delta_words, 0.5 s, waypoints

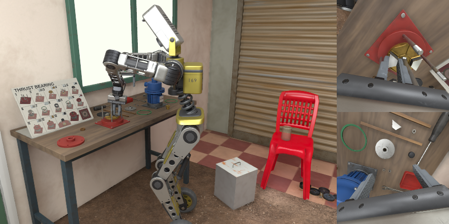R -307 412 1948, 0 100 0, -100 0 9, 94. L -327 523 1606, -11 99 10, -99 -12 8, 20. Base. Camera 591, 0 31 95, 100 0 0

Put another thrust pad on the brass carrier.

R right 0 L down 2 open 15 B500500500
